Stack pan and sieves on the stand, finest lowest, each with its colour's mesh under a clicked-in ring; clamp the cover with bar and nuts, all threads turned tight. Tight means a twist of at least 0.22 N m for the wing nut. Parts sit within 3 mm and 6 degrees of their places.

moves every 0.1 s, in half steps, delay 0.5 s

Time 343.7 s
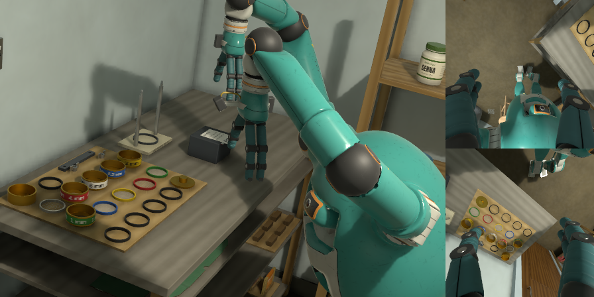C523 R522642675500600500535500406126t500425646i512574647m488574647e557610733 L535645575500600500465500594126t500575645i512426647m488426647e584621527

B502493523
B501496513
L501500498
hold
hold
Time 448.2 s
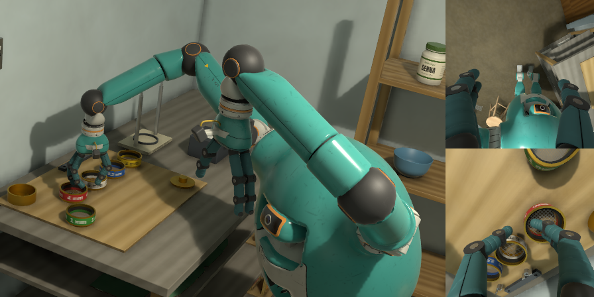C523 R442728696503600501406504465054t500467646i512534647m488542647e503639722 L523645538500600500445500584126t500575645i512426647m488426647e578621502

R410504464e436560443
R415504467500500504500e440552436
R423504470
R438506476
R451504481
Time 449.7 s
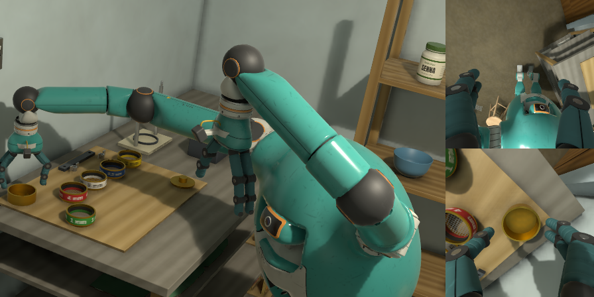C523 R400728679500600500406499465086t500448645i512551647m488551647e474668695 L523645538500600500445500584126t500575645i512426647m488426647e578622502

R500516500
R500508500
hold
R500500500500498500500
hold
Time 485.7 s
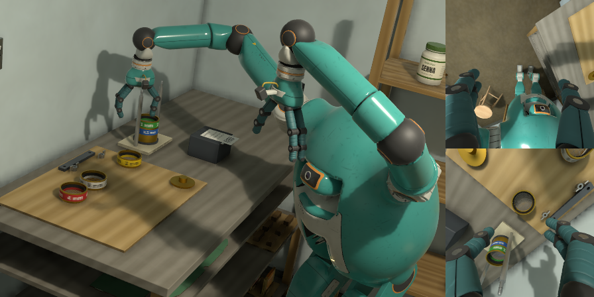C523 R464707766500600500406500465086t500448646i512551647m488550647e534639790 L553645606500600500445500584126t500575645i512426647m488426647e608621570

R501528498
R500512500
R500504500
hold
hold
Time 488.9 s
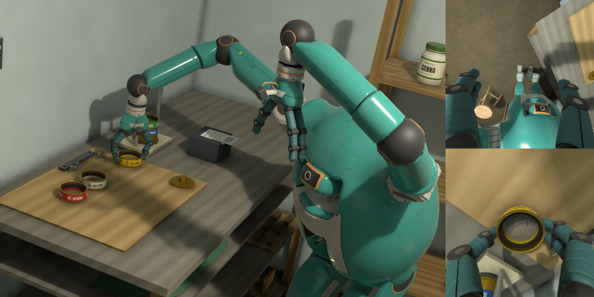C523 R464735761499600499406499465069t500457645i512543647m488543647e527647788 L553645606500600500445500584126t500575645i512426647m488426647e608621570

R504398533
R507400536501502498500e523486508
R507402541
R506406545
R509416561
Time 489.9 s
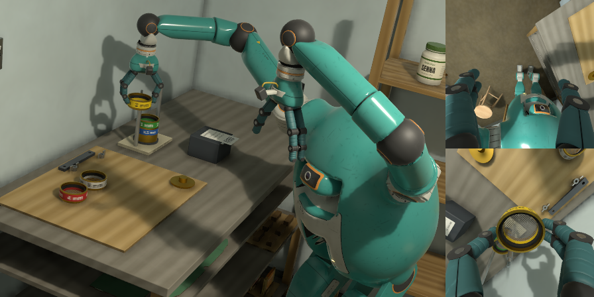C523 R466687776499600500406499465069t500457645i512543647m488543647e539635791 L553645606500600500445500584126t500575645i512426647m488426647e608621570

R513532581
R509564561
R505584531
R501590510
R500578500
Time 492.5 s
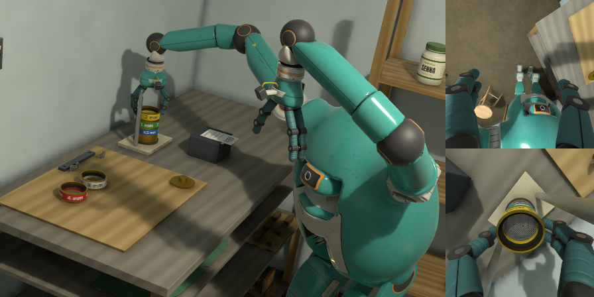C523 R471715810500600500406500465069t500457645i512543647m488543647e542637794 L553645606500600500445500584126t500575645i512426647m488426647e608621570

Rt500497500i500503500m500503500
Rt500496500i500503500m500503500
Rt500495500i500504500m500504500
Rm500503500
R500498500t500496500i500504500m500504500
R500484500
R500464500
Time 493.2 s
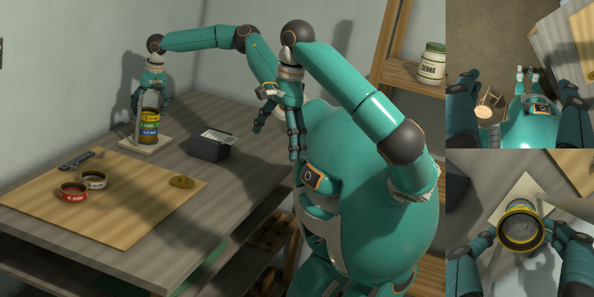C523 R471716810500600500406500465078t500452646i512547647m488547647e542638794 L553645606500600500445500584126t500575645i512426647m488426647e608621570

R500436500
R500412500
R501400498
R500398493
R488418468
R477446436
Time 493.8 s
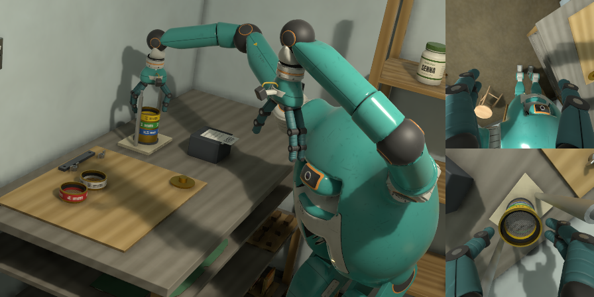C523 R471708810500600500406500465086t500448646i512551647m488551647e543636794 L553645606500600500445500584126t500575645i512426647m488426647e608621570

R470476411
R467496400
R465506397
R465510397
R465518397
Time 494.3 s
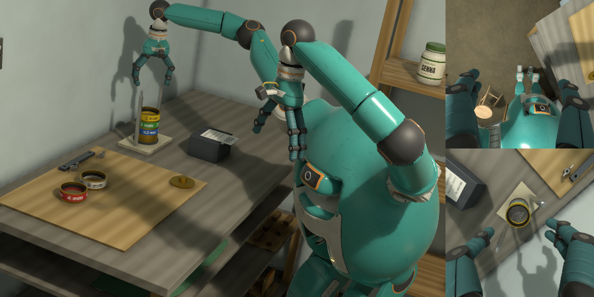C523 R469685803500600500406500465086t500448646i512551647m488551647e543634793 L553645606500600500445500584126t500575645i512426647m488426647e608621570

R466524398
R468530399499500502500
R469536401
R468542403
R467542405e447542460
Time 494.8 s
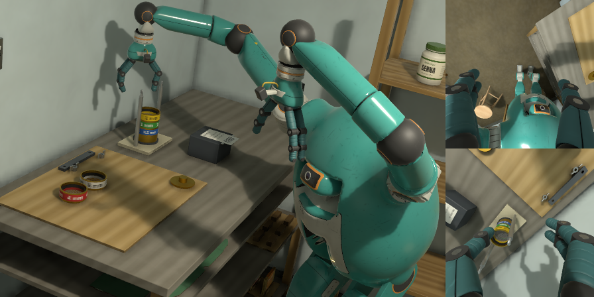C523 R460686776500600500406500465086t500448646i512551647m488551647e533639789 L553645606500600500445500584126t500575645i512426647m488426647e608621570

R468542403e449534452
R470542404e449536448
R470544404
R470542404
R470544404
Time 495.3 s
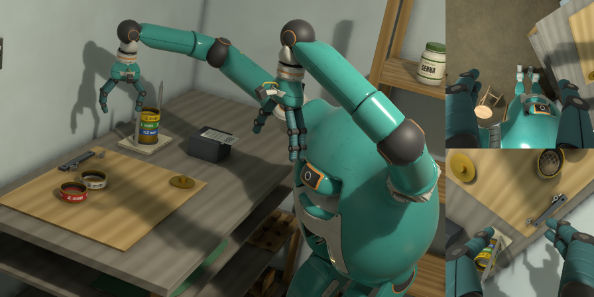C523 R452696749500600500406500465086t500448646i512551647m488551647e518651781 L553645606500600500445500584126t500575645i512426647m488426647e608621570

R470542404
R469542406501498503500
R470544404
R471544410
R474544416
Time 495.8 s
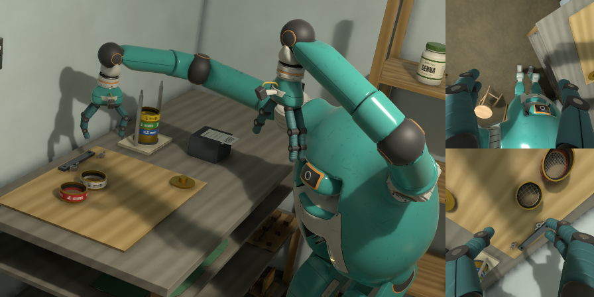C523 R444707723500600500406500465086t500448646i512551647m488551647e505661764 L553645606500600500445500584126t500575645i512426647m488426647e608621570

R479548435
R485548457
R493538480
R497526494
R499516497
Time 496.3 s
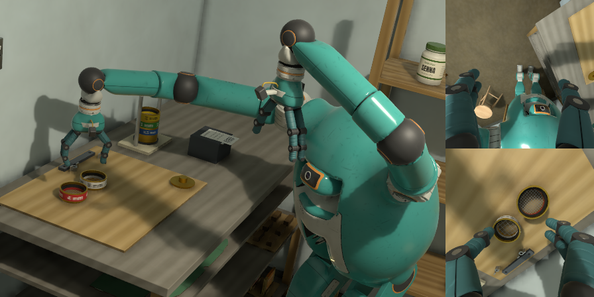C523 R436719698500600500407500464086t500448646i512551647m488551647e498669740 L553645606500600500445500584126t500575645i512426647m488426647e608621570

R500506500
hold
hold
R497508501
R495518501
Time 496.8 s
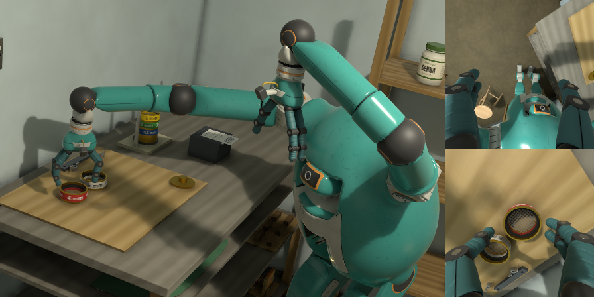C523 R434728692499600500407499464086t500448646i512551647m488551647e497673732 L553645606500600500445500584126t500575645i512426647m488426647e608621570

R497528501
R499532502
R500526500
R500518500
hold
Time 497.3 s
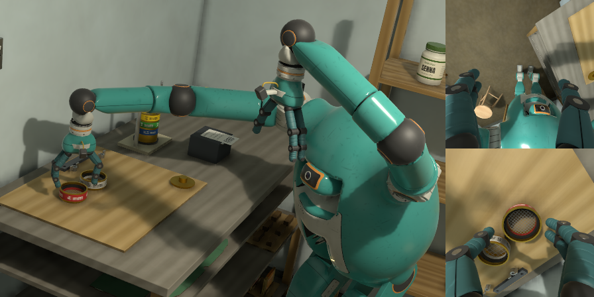C523 R433730692499600500407499464086t500448646i512551647m488551647e497674732 L553645606500600500445500584126t500575645i512426647m488426647e608621570

hold
hold
Rt500511500i500493500m500493500
Rt500513500i500489500m500490500
Ri500489500m500489500
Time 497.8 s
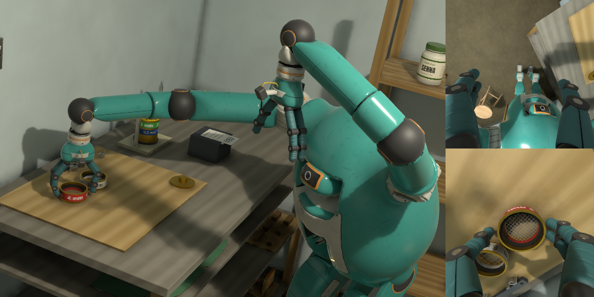C523 R433736692499600500407499464086t500448646i512551647m488551647e497677731 L553645606500600500445500584126t500575645i512426647m488426647e608621570

Rt500497500i500501500m500501500
Rt500502500i500498500m500498500
Rt500510499i500493499m500494499
Rt500514498i500490499m500490499
Rt500512499i500490499
Rt500516498i500485499m500486499
Rt500516498
hold
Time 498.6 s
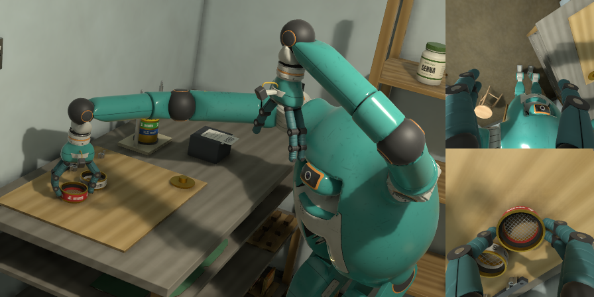C523 R433736692499600500407499464071t500456646i512544647m488544647e497677732 L553645606500600500445500584126t500575645i512426647m488426647e608621570

hold
R500484500e497484501
R500464500
R501434505500500500500
R505416515
R513416542
R523430568
R528446588
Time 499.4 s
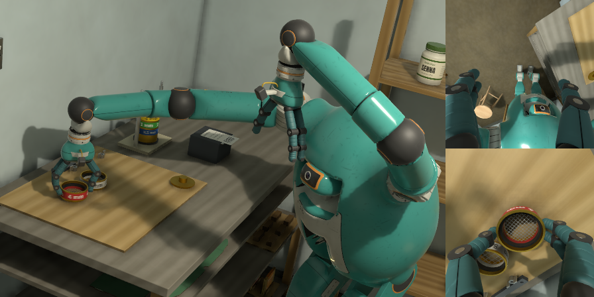C523 R433732693499600500407499464070t500457646i512543647m488543647e497674732 L553645606500600500445500584126t500575645i512426647m488426647e608621570

R530454593
R530458596
R531458594
R532456597
R530458596e541460570
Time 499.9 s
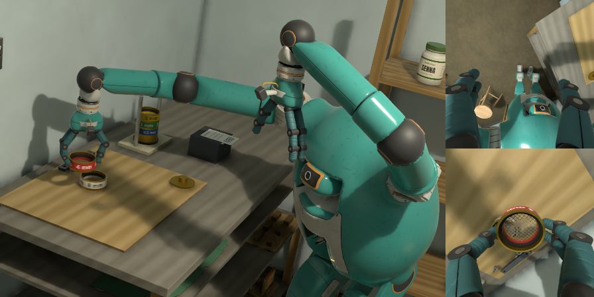C523 R437713706499600500407499464070t500457646i512543647m488543647e499666748 L553645606500600500445500584126t500575645i512426647m488426647e608621570

R530458596
R531458594499502497500
R530458596
R530456596
R533456595
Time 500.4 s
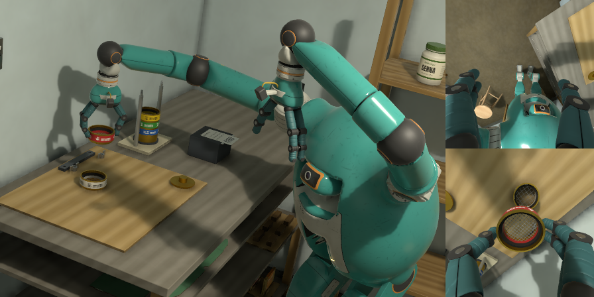C523 R446701732499600500407499464070t500457646i512543647m488543647e509658770 L553645606500600500445500584126t500575645i512426647m488426647e608621570

R533458595
R531462599
R531466599
R533474600e545474521
R534482602
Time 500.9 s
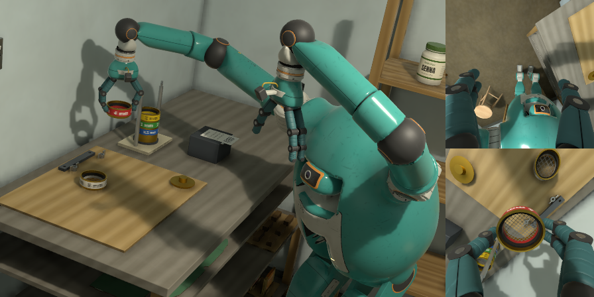C523 R454690758499600500406499465070t500457646i512543647m488543647e523646784 L553645606500600500445500584126t500575645i512426647m488426647e609621570

R535490603
R535494603
R535504603
R531516594
R521548565
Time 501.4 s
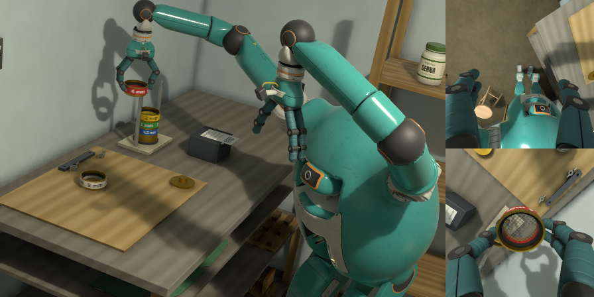C523 R463682785499600500407499465070t500457646i512543647m488543647e536638791 L553645606500600501445500584126t500575645i512426647m488426647e608621570

R510576531
R504578509
R501564503
R500546500
R500530500
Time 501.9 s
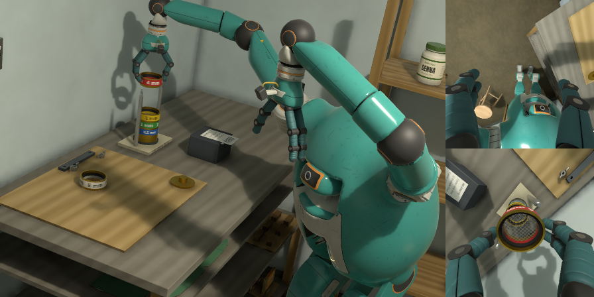C523 R471687810499600500406499465070t500457646i512543647m488543647e544634794 L553645606500600500445500584126t500575645i512426647m488426647e608621570

R501514498
R501504498500498500500
hold
hold
R500504500
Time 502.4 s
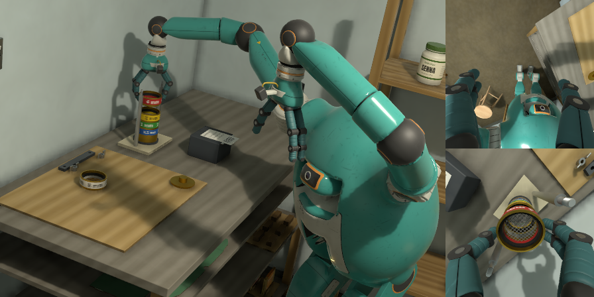C523 R471703811499600500406499465070t500457646i512543647m488543647e544636794 L553645606500600500445500584126t500575645i512426647m488426647e608621570

R500512500
R500516500
R500514500
R502510501
R500508500
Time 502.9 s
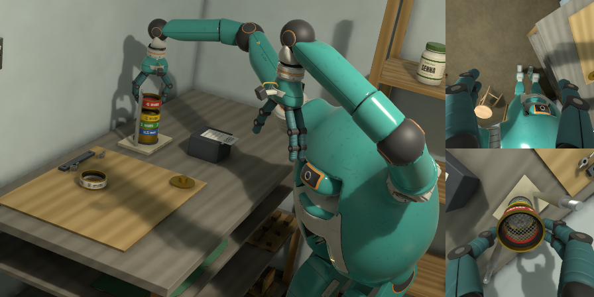C523 R471704811499600500407499464070t500457646i512543647m488543647e544636794 L553645606500600500445500584126t500575645i512426647m488426647e608621570

R501508498
R501508498
R501504498
hold
hold
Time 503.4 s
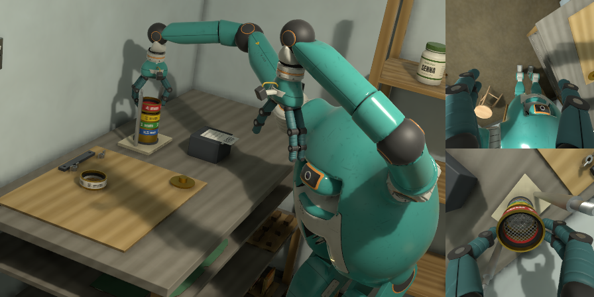C523 R471707811499600500407499464070t500457646i512543647m488543647e543636794 L553645606500600500445500584126t500575645i512426647m488426647e608621570

hold
R499502502t500508499i500493499m500493499
R499504502t500501500i500500501m500500501
R500504500t500499500i500502500m500502500
Rt500498500i500503500m500503500
Rt500496500i500503500m500503500
Rt500495500i500504500m500504500
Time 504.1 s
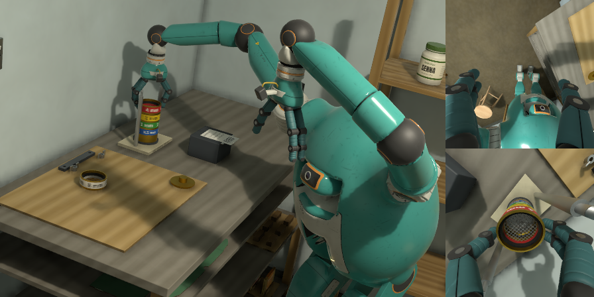C523 R471708810499600500407499464070t500457646i512543647m488543647e543636794 L553645606500600500445500584126t500575645i512426647m488426647e608621570

Ri500503500m500503500
R500498500t500496500i500504500m500503500
R500484500t500497500
R500466500
R500440500m500501499
